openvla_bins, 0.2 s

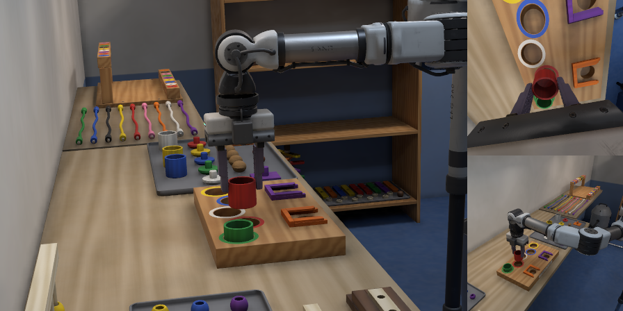R 13 47 1320, 5 97 25, 99 -8 14, 47. Base. Camera 481, -5 -97 -25

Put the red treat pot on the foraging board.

130 130 123 128 128 128 86 128 128 128
